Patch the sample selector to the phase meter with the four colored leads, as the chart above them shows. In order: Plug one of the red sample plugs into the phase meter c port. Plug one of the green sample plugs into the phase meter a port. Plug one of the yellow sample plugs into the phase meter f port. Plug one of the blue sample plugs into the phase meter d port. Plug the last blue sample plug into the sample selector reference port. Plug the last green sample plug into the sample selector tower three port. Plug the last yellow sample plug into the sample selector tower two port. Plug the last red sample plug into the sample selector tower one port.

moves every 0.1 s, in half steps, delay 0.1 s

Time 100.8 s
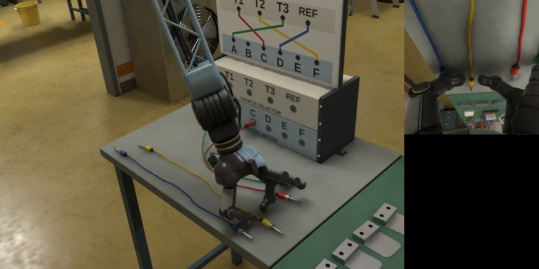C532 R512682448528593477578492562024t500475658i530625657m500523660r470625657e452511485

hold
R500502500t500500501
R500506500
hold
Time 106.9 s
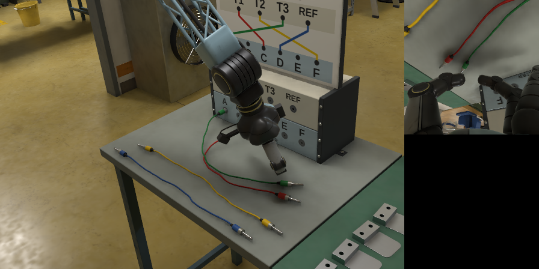C532 R526669477530595507491496600025t500475658i530625657m500523660r470625657e438514508

R469496447500548498500
R471496447500548498500
R471498447502548498500m500499500
R471500449502548498500e507482489
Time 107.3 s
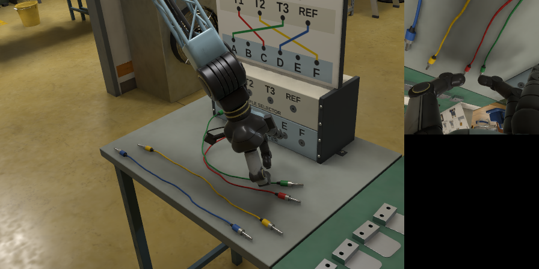C532 R519668466533594496528494596025t500475658i530625657m500523660r470625657e439510508

R471502447500548498500e509482485
R471508447500548498500e516488475
R475514449500546500500e521488466
R478520454498542500500e529490453
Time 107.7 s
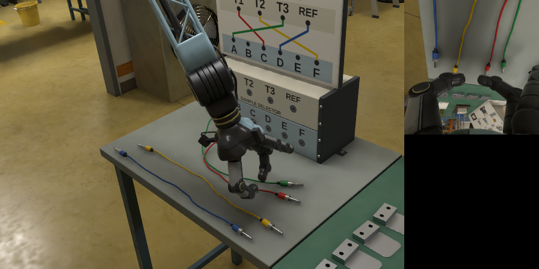C532 R513669454531594486560492580024t500475658i530625657m500522660r470625657e442507503

R484524462498536498500e534488441
R491528471500526498500e531502445
R498530480500516500500e522514460
R499524490500508500500e512514477
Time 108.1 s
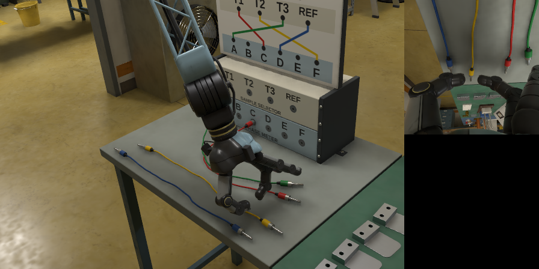C532 R510675447528593478577492563024t500475658i530625657m500522660r470625657e448508493

R498512496e505508490
Re502504496
Re500500500
Re500498500
